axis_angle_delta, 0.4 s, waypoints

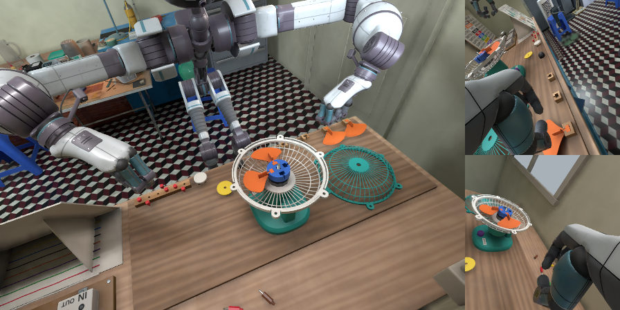R 776 -321 1061, 12 12 -98, 70 69 17, 4, tips 25 41 133, 27 76 135, 9 54 93. L 643 303 886, 2 -1 -100, -12 99 -1, 5, tips 24 -40 133, 26 -77 136, 9 -55 93. Base. Camera 1143 -180 1454, -67 14 -73, 35 93 -13

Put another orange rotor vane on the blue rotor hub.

right position: 0.0 0.0 0.0; rotation: -0.29 0.02 -0.96 0.5; gripper: 0.4; thumb: 0.0 0.0 0.0; index: 0.0 0.0 0.0; middle: 0.0 0.0 0.0
left position: -0.4 1.0 -2.8; rotation: 0.05 0.14 -0.99 7.2; gripper: 0.4; thumb: 0.0 0.0 0.0; index: 0.0 0.0 0.0; middle: 0.0 0.0 0.0
base: 0.0 0.0 0.0
